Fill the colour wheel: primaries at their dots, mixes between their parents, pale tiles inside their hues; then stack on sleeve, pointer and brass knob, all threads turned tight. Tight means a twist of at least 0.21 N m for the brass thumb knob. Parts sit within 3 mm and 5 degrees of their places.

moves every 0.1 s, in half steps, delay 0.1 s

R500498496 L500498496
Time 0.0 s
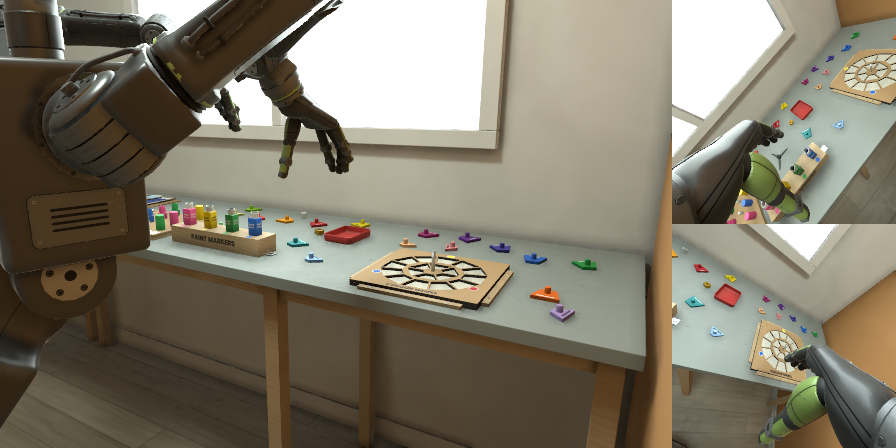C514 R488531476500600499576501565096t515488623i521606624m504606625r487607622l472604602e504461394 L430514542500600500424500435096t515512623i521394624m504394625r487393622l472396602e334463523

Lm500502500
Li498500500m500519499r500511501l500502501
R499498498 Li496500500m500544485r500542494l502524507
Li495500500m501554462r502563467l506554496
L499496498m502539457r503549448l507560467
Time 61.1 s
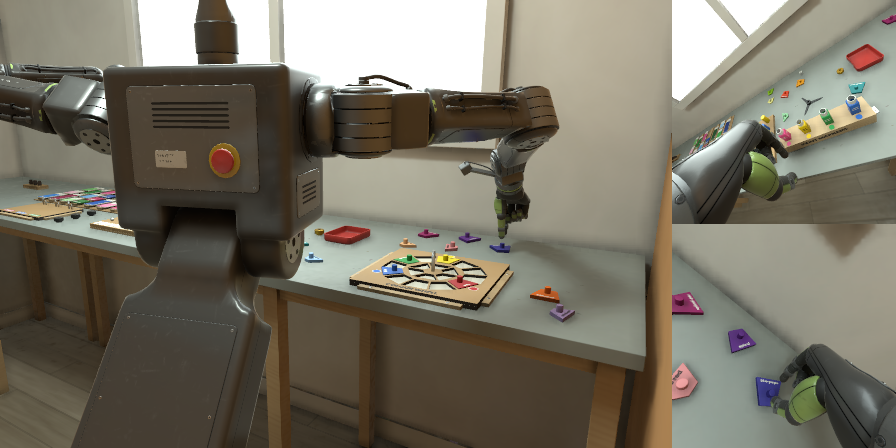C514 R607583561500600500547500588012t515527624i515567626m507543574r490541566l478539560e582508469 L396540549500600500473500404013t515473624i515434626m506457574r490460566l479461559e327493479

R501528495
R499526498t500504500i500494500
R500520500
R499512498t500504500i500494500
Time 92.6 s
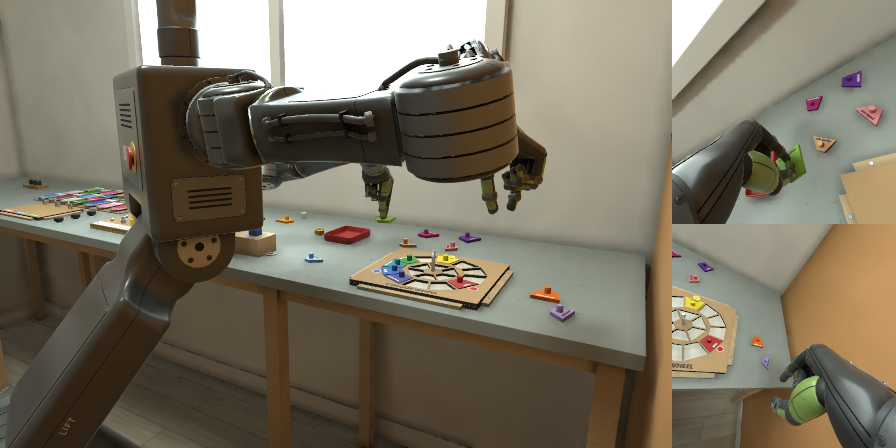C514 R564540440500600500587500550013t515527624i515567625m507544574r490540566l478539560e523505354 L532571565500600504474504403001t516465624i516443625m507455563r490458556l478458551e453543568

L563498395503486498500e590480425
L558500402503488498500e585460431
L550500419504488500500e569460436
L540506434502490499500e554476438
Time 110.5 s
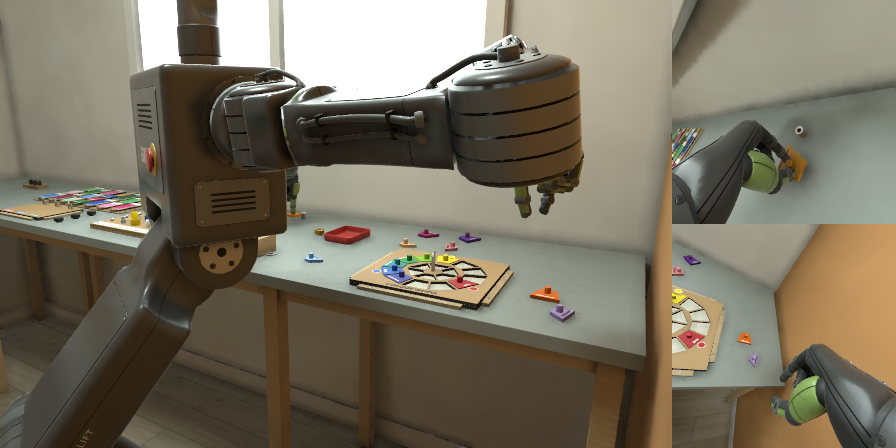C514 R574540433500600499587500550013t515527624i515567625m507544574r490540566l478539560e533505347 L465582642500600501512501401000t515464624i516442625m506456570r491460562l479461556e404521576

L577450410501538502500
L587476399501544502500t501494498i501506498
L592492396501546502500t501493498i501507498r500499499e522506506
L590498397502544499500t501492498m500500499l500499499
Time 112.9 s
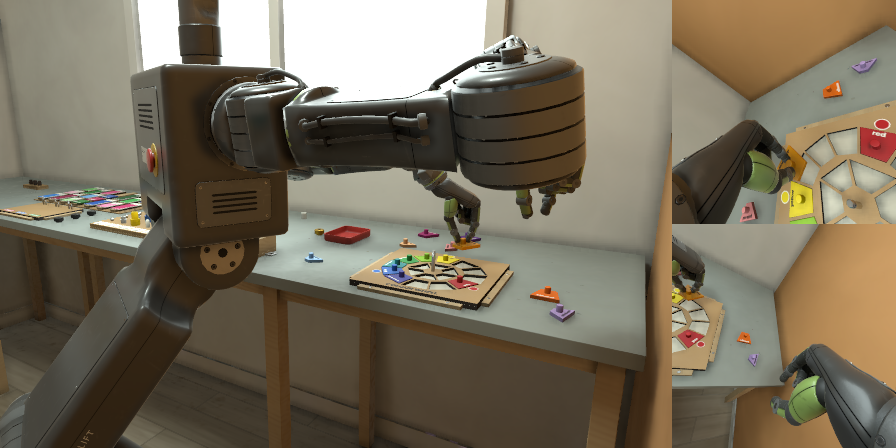C514 R574540432500600500587500550013t515527624i515567625m507544574r490540566l478539560e533505347 L572576523507600504401507510000t515462624i516445625m506455564r490457557l478458552e475535557

L499532498t500499500i500501500m500501501r500501501l501501501e500510496
L497516499t500498500m500501502
L497504502t500499501i500501501m500501511r500502509l501503508
Lt500498501i500502501m500501510
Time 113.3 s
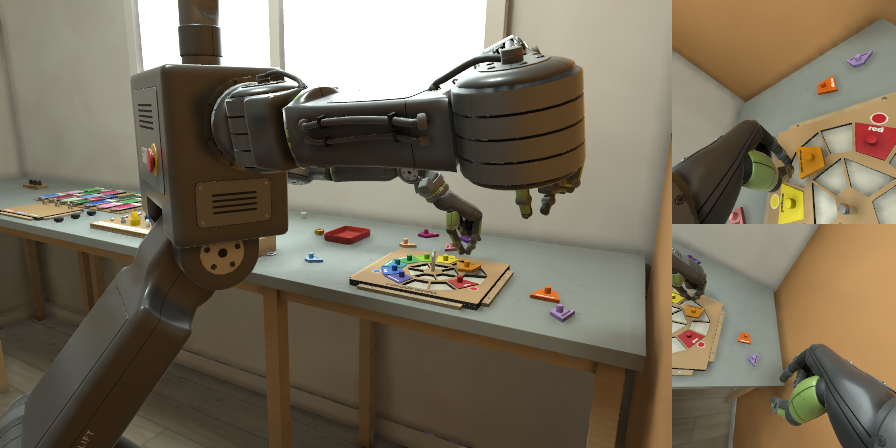C514 R574540432500600500587500550013t515527624i515567625m507544574r490540566l478539560e533505347 L573582522508600504401508511000t515459624i516447625m506456565r490458558l479459553e475538555

L498498501r500501506
Lt500495498i501506498m500500501r500500501
Lt501490497i502510497m500500497r500500498l500500499
L496492500t500492497i501507497m500500498
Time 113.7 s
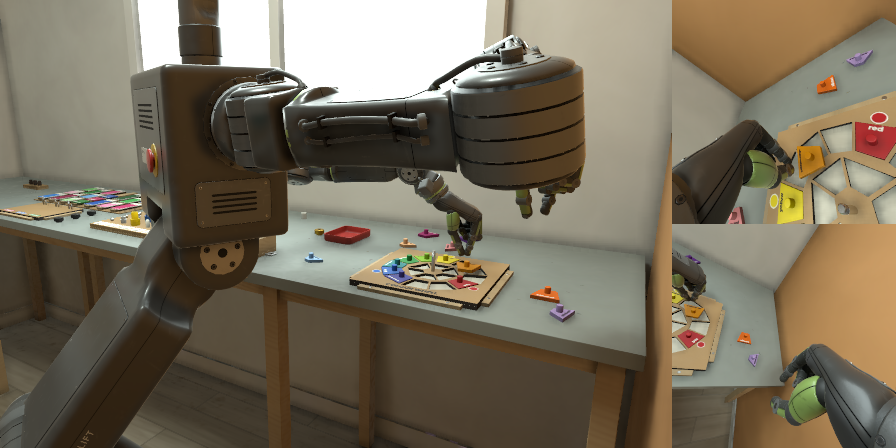C514 R574540432500600500587500550013t515527624i515567625m507544574r490540566l478539560e533505347 L573583522508600504401508511000t515459624i517448626m506457574r490460565l479461559e475538555

L496484500t500498499i500502499m500500499r501500500
L498476501t500503500i499496500m500500502r500500502l500499501
L498470501t500499500
L497468499t500509500i498486501m500500502
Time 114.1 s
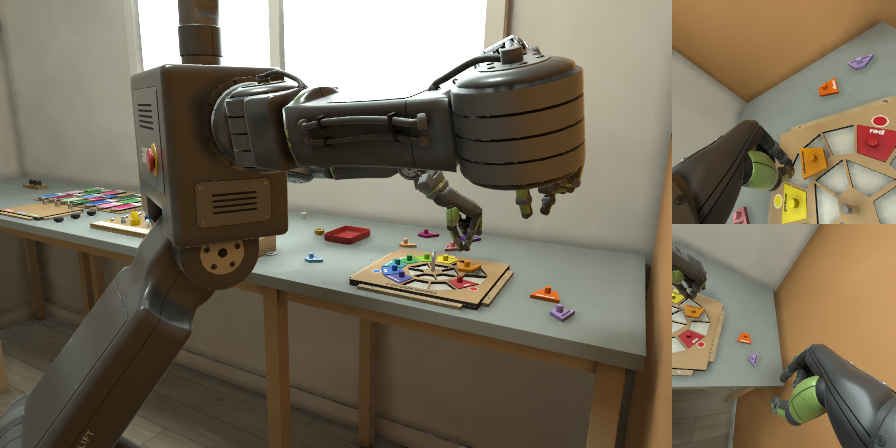C514 R574540432500600500587500550013t515527624i515567625m507544574r490540566l478539560e533505347 L573579522508600504401508511000t514462625i517449625m506457573r490460565l478461559e475537556

L497472502t500511500i498484501
L497480502i499485500
L497486502i500495499
hold
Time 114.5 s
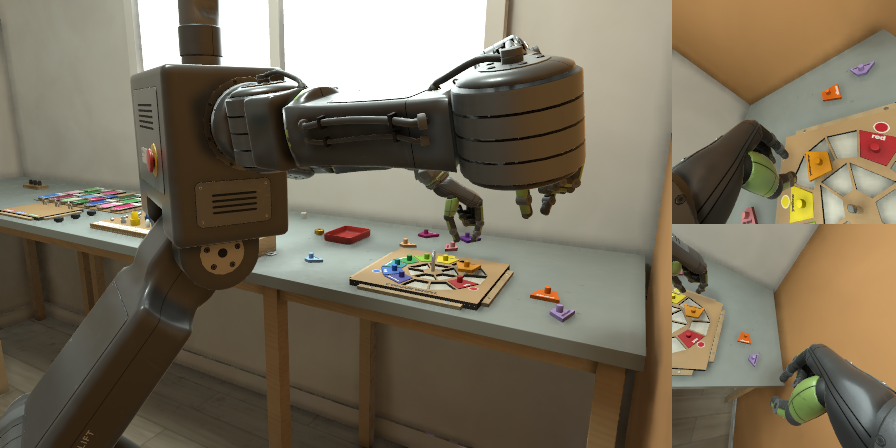C514 R574540432500600500587500550013t515527624i515567625m507544574r490540566l478539560e533505347 L572574522508600504401508511012t514472625i515433626m506457574r490460566l478461559e475534556

hold
L497498499
hold
hold
hold
hold
L497498502
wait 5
L497498488498492504500
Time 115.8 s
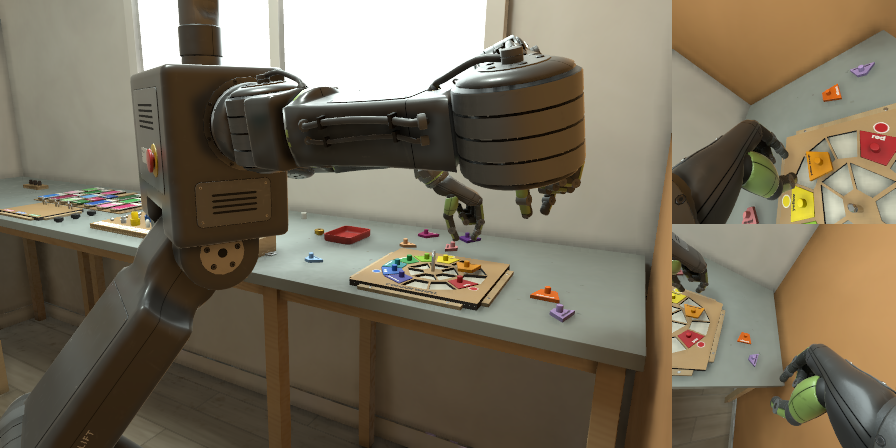C514 R574540432500600500587500550013t515527624i515567625m507544574r490540566l478539560e533505347 L572574522508600504401508511012t515473625i515434625m506457574r490460566l478461559e475534557

L495500473497484507500
L496510463496480509500
L496520463494478510500
L496520474496484509500
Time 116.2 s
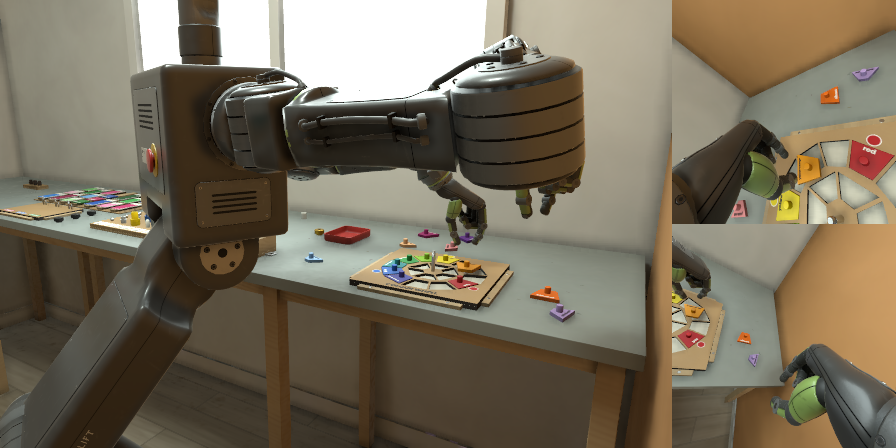C514 R574540432500600500587500550013t515527624i515567625m507544574r490540566l478539560e533505347 L572576516502600502400502499012t515473625i515434625m506457574r490460566l478461559e478535553

L497512490
L497504499500498500500
hold
L497498499
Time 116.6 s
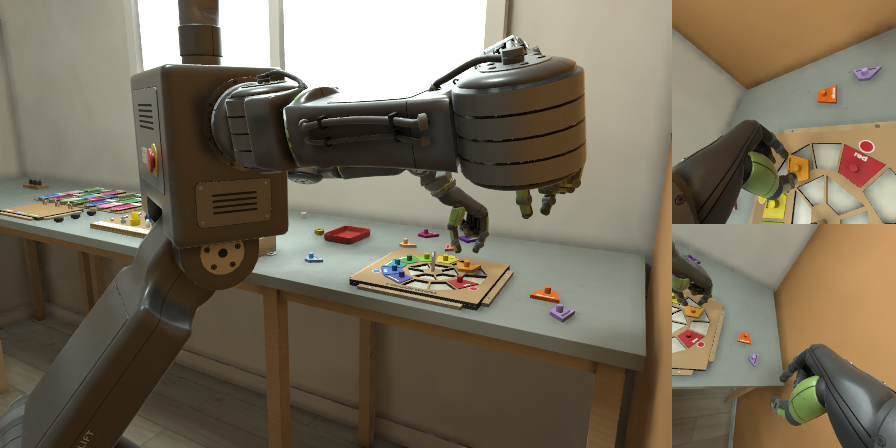C514 R574540432500600500587500550013t515527624i515567625m507544574r490540566l478539560e533505347 L572579514500600501400500493012t515473625i515434625m506457574r490460566l478461559e481536550

hold
hold
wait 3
L498508504
L498520504
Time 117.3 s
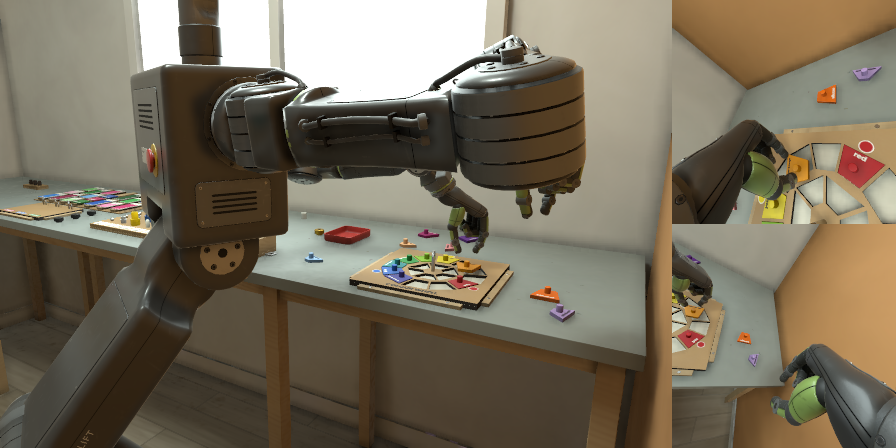C514 R574540432500600500587500550013t515527624i515567625m507544574r490540566l478539560e533505347 L572579514500600501400500493012t515473625i515434625m506457574r490460566l478461559e481536550

L499528503
L498528501t501493500i500505500
L498520501
L498512501t500493500i500505500
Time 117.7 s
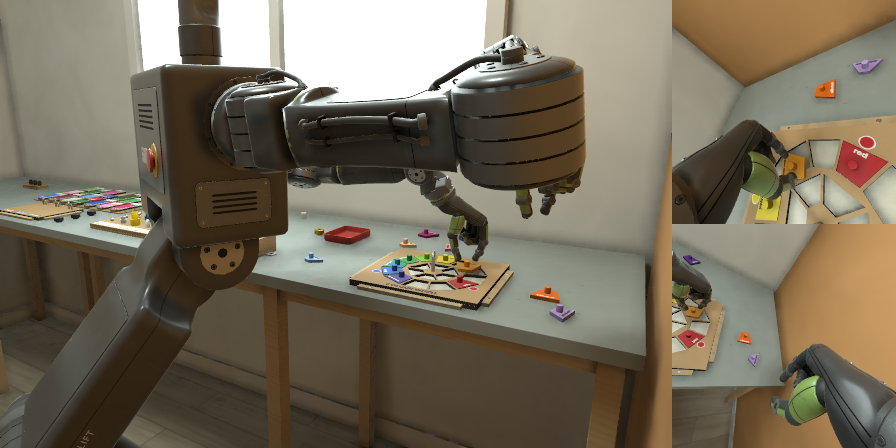C514 R574540432500600500587500550013t515527624i515567625m507544574r490540566l478539560e533505347 L572584514500600501400500493010t515471625i515435626m506457574r490460566l478461559e480539549

L497504499t500494500i501505500
Lt500494500i501505500
Lt500497499i500502499
L498498501498500501500t500495498i500506498m500500499r500500499
